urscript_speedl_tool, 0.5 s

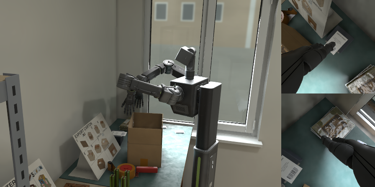R -31 647 2015, -25 79 -56, 10 60 79, 34, tips 57 74 72, 28 115 87, 5 124 91, -18 117 87, -39 98 76. L -70 633 1957, 10 74 67, 23 -67 71, 34, tips 58 -74 73, 28 -116 86, 5 -126 90, -18 -117 87, -40 -98 76. Base. Camera 1714, 1 26 96, 100 -2 0

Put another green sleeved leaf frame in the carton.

speedl(in_tool([0.020, 0.151, -0.033, -0.14, 0.10, -0.03]), a=5) # right
rq_move(147) # right
set_thumb([0.000, 0.000, 0.000]) # right
set_index([0.000, 0.000, 0.000]) # right
set_middle([0.000, 0.000, 0.000]) # right
set_ring([0.000, 0.000, 0.000]) # right
set_little([0.000, 0.000, 0.000]) # right
speedl(in_tool([0.027, 0.055, 0.166, 0.03, -0.06, 0.02]), a=5) # left
rq_move(146) # left
set_thumb([0.000, 0.000, 0.000]) # left
set_index([0.000, 0.000, 0.000]) # left
set_middle([0.000, 0.000, 0.000]) # left
set_ring([0.000, 0.000, 0.000]) # left
set_little([0.000, 0.000, 0.000]) # left
set_base([0.000, 0.000, 0.000])
